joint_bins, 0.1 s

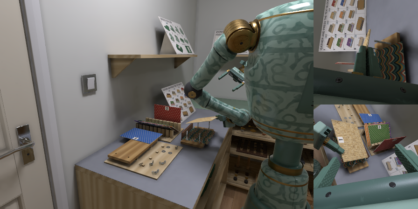R joints 74 -5 -84 38 -70 84 -152, 469 151 330, -39 77 -50, 56 63 54, 110. L joints 33 34 -102 103 6 -127 -101, 364 213 136, 89 35 -30, -25 -18 -95, 3. Torso joints 516. Base. Camera -780 484 507, 96 9 -25, 10 -100 0

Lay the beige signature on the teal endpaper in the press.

128 128 128 128 128 128 128 255 128 126 126 121 127 132 129 1 128 128 128 128
